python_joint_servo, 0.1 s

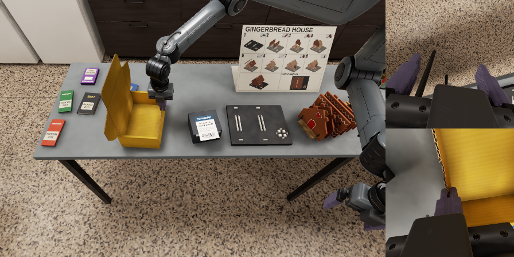R joints -40 -7 23 109 -26 -68 -25, 148 -330 930, 0 0 -100, 46 -89 0, 2. L joints -21 -2 17 122 19 -102 -35, 283 367 1077, 0 0 -100, 0 -100 0, 94. Torso joints 727. Base. Camera 617 64 1678, -49 -25 -83, -50 86 3
right.servo_j([-0.691, -0.125, 0.405, 1.910, -0.456, -1.194, -0.444])
right.gripper.move(0.002)
left.servo_j([-0.359, -0.037, 0.298, 2.130, 0.331, -1.788, -0.616])
left.gripper.move(0.094)
torso.move(0.727)
base.move(0.000, 0.000, 0.000)

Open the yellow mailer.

right.servo_j([-0.707, -0.092, 0.421, 1.906, -0.530, -1.167, -0.495])
right.gripper.move(0.000)
